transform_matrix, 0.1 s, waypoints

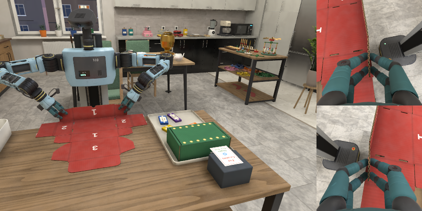R 374 -166 847, -4 60 -80, 98 18 8, 0, tips 18 -7 128, 19 6 130, -19 5 130, -19 -9 130. L 376 163 847, -4 -60 -80, -98 17 -8, 0, tips 18 6 128, 19 -7 131, -19 -6 130, -19 8 131. Base. Camera 1531 31 1371, -88 27 -40, 28 96 2
right matrix: -0.188 0.981 -0.042 0.374 0.781 0.175 0.599 -0.166 0.595 0.080 -0.799 0.847; gripper: 0.000; thumb: 0.018 -0.007 0.128; index: 0.019 0.006 0.130; middle: -0.019 0.005 0.130; ring: -0.019 -0.009 0.130
left matrix: -0.184 -0.982 -0.041 0.376 -0.778 0.172 -0.604 0.163 0.601 -0.079 -0.796 0.847; gripper: 0.000; thumb: 0.018 0.006 0.128; index: 0.019 -0.007 0.131; middle: -0.019 -0.006 0.130; ring: -0.019 0.008 0.131
base: 0.000 0.000 0.000

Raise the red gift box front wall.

right matrix: -0.416 0.898 -0.146 0.387 0.709 0.420 0.566 -0.160 0.569 0.132 -0.812 0.848; thumb: 0.018 0.006 0.123; index: 0.019 -0.013 0.120; middle: -0.019 -0.019 0.114; ring: -0.019 0.012 0.119
left matrix: -0.411 -0.900 -0.148 0.388 -0.709 0.417 -0.569 0.157 0.573 -0.129 -0.809 0.847; thumb: 0.018 -0.006 0.123; index: 0.019 0.014 0.120; middle: -0.019 0.020 0.113; ring: -0.019 -0.015 0.117
base: 0.000 -0.001 0.000
